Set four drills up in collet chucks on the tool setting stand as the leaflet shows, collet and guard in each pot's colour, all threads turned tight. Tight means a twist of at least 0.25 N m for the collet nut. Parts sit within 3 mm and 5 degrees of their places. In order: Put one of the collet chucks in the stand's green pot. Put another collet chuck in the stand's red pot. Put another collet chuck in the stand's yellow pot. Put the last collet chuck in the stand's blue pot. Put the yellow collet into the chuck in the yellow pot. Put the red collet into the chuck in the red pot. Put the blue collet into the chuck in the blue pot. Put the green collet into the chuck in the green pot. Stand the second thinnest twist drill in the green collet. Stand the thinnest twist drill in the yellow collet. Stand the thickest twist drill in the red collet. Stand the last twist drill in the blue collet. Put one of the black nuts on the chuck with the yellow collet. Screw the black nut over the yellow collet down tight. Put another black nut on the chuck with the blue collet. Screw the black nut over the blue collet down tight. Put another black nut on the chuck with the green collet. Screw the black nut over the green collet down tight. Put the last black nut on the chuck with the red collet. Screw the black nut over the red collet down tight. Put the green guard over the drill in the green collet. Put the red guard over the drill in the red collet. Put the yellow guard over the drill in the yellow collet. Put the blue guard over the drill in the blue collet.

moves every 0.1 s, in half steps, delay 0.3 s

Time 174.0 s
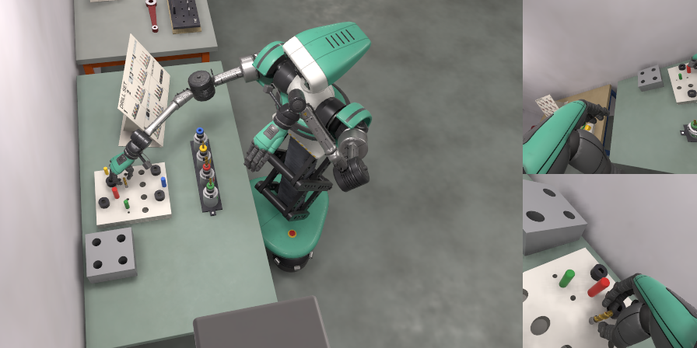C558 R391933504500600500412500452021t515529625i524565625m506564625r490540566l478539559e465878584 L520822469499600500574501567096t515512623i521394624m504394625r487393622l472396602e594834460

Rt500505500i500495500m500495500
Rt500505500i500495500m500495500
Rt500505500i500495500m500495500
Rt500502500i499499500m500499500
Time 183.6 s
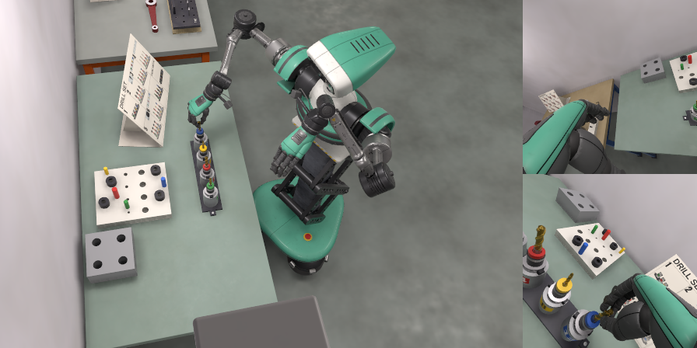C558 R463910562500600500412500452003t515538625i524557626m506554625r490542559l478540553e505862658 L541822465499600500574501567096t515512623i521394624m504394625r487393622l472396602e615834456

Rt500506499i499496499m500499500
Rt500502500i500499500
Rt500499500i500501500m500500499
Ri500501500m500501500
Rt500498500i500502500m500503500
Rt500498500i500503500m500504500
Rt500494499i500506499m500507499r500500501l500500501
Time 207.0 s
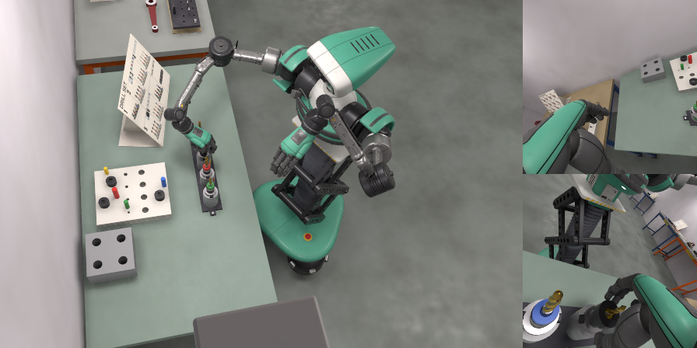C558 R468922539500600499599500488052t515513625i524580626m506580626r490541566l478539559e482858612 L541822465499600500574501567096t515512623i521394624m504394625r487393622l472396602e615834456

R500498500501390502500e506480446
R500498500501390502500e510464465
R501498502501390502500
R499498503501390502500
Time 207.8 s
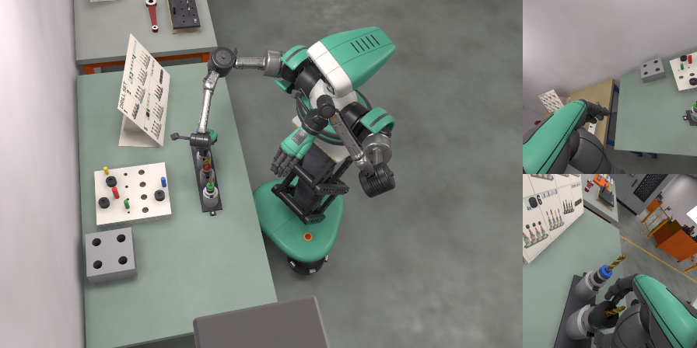C558 R469922539501600499504501600052t515513625i524580626m506580626r490541566l478539560e483851591 L541822465499600500574501567096t515512623i521394624m504394625r487393622l472396602e615834456

R501498502498390501500
R501498502498390501500
R501498502500392500500
R501500502500392500500e511538609
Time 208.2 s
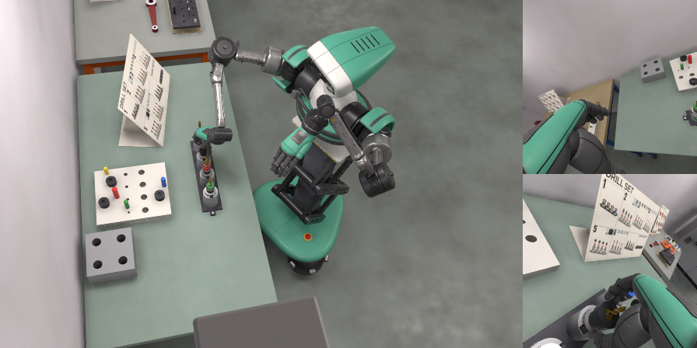C558 R468922539500600500429500570052t515513625i524580626m506580626r490541566l478539560e483846599 L541822465499600501574501567096t515512623i521394624m504394625r487393622l472396602e615834456

R500500500498392501500
R498500501498394501500
R498498501497410499500e531544588
R498498501497430499500
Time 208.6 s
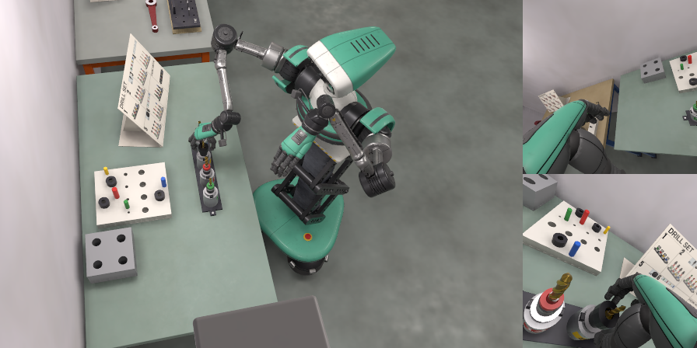C558 R469922539500600501400501495052t515513625i524580626m506580626r490541566l478539560e485849620 L541822465499600501574501567096t515512623i521394624m504394625r487393622l472396602e615834456

R498498501498462501500
R498498501498488501500
R500500500
Rt500503500i500496500m500496500
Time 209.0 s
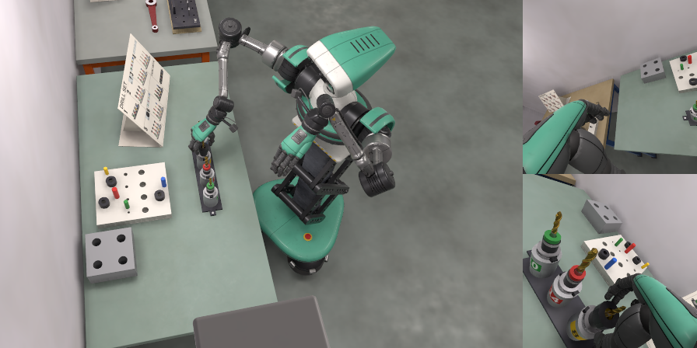C558 R468921540500600500421500439052t515513625i524580626m506580626r490541566l478539560e490857638 L541822466499600500574501567096t515512623i521394624m504394625r487393622l472396602e615834456

Rt500505500i500494500m500494500
Rm500494499
Rt500505499i500493499m500494499
Rt500504500i500493500m500494500
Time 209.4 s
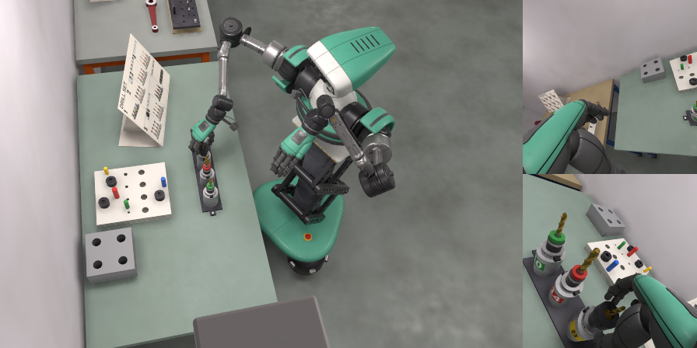C558 R468921539499600500422499437049t515515625i524578626m506578626r490541566l478539560e491858640 L541822465499600500574501567096t515512623i521394624m504394625r487393622l472396602e615834456

Rt500504500i500494500m500498500
Rt500501500i499499500
Rt501506499i499497499m500498499r500500499l501501499
Rt501511498i499495498m500495498r500500497l501500497
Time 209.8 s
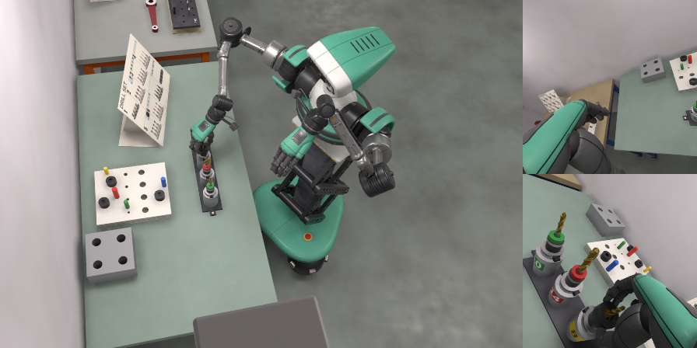C558 R468921539499600500422499437038t515519624i524572626m506572626r490541566l478539560e491858640 L541822465499600500574501567096t515512623i521394624m504394625r487393622l472396602e615834456

Rt501512498i499493498m500494498
R500500500500504500500t501513498i499491499m500492498r500500497l501500497
R500500500499528498500i499492499r500500497l501501497
R501500502499556498500
R503502501502582499500r500500497l500500498
R502502499502600499500l500500498
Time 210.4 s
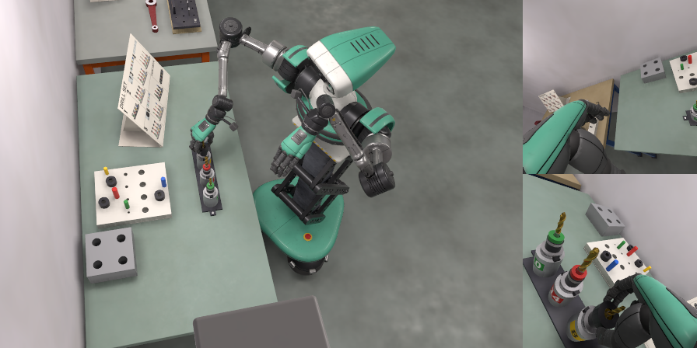C558 R468921539499600500421499438036t515521624i524571625m506571625r490541563l479539557e491858640 L541822465499600500574501567096t515512623i521394624m504394625r487393622l472396602e615834456

R502502499503608501500r500501497l500500498
R502500499503610501500
R502500499502610499500r500501498l500501498e486494398
R502502499502608499500e494490407
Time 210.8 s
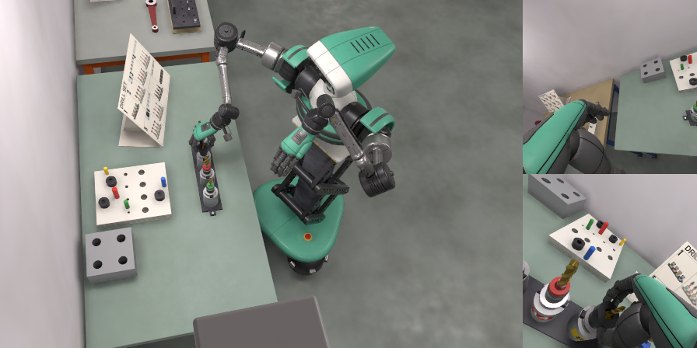C558 R468921539501600499400500491036t514521624i524571626m506571625r490541560l479539554e485854626 L541822465499600500574501567096t515512623i521394624m504394625r487393622l472396602e615834456

R502502499502608499500e503478416 Le504498500
R502502499502610499500t503513497r499501499l500501499e508478424
R500500500500610500500e509486442
R500500500500610500500
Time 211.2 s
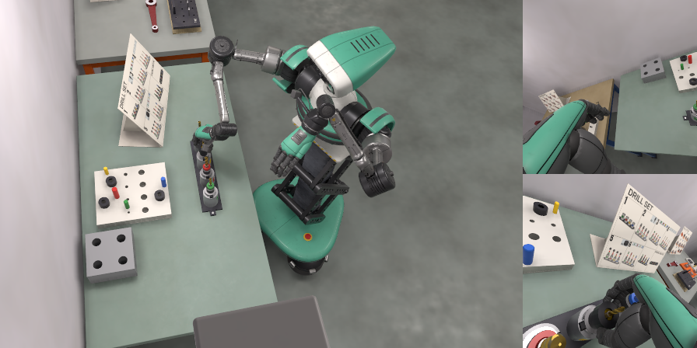C558 R468922539500600499425500567036t514521624i524571626m506571625r490542557l479540552e482852605 L541822465499600500574501567096t515512623i521394624m504394625r487393622l472396602e615834456

R500500500500610500500
R499500498499608498500
R500500500499608498500e497516506
R498500501498610501500
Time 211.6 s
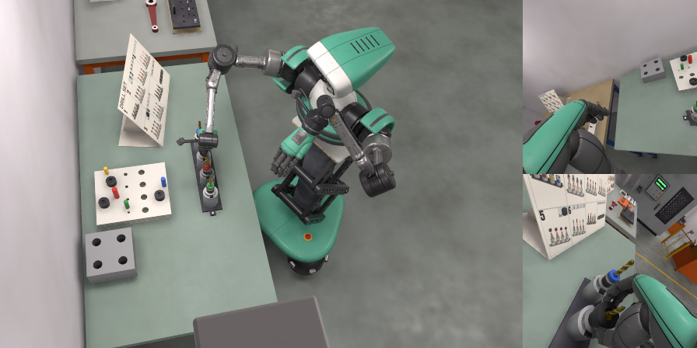C558 R469922539499600500499500600036t515521624i524571626m506571625r490542556l478541551e484850592 L541822465499600500574501567096t515512623i521394624m504394625r487393622l472396602e615834456

R498502501498610501500
R498502501500608500500
R498500501500608500500
R498502501498608501500
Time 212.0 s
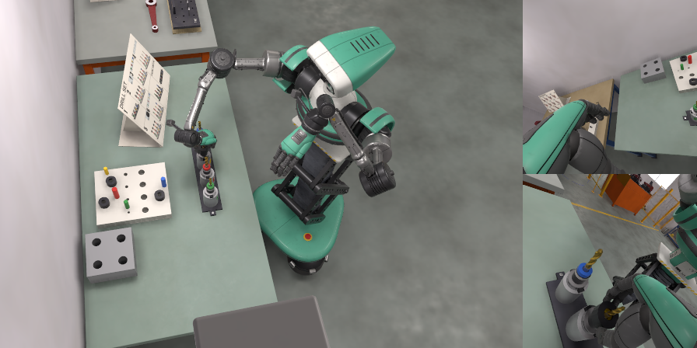C558 R469922539500600500573500568036t515521624i524571626m506571625r489542556l478541551e483854593 L541822465499600500574501567096t515512623i521394624m504394625r487393622l472396602e615833456

R498502501498610501500
R499500503498610501500
R499502503498610501500
R499502503498606501500
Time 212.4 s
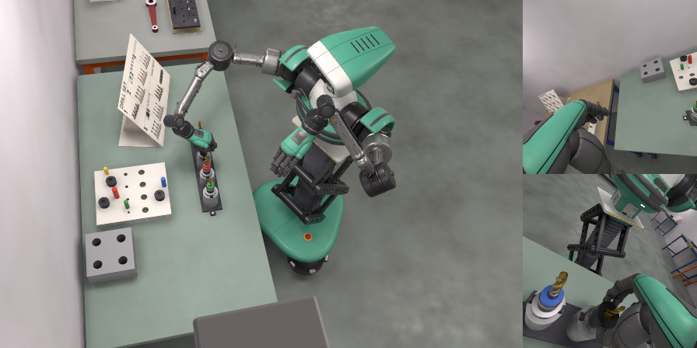C558 R468922539500600501600500493036t515521624i524571626m506571625r489542556l478541551e482856607 L541822465499600501574501567096t515512623i521394624m504394625r487393622l472396602e615834456

R499500503497590504500
R499500503497570504500
R500500500498540501500
hold
